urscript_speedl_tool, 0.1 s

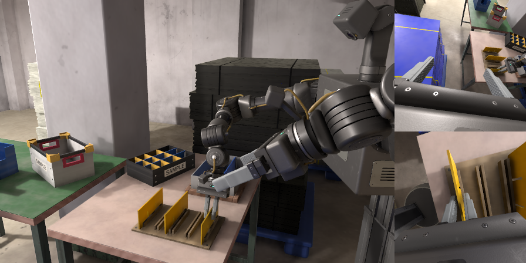R 48 610 960, -14 93 -34, -93 -1 36, 16. L 69 225 497, -72 56 40, 50 1 87, 110. Camera 681, 0 30 96, 100 0 0

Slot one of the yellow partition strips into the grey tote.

speedl(in_tool([0.000, 0.000, 0.000, 0.00, 0.00, 0.00]), a=5) # right
rq_move(255) # right
speedl(in_tool([0.000, 0.000, 0.000, 0.00, 0.00, 0.00]), a=5) # left
rq_move(0) # left
